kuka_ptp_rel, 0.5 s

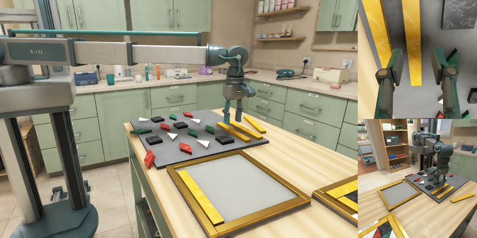R joints -62 87 185 237 0 -88 62, 461 779 73, 0 0 -100, 1 -100 0, 39. Torso joints 671. Base. Camera 1094 316 346, -88 34 -33, 37 93 -3

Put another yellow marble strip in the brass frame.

PTP_REL {A1 -0.14, A2 -0.72, A3 0.4, A4 0.3, A5 -0.01, A6 0.71, A7 0.14}
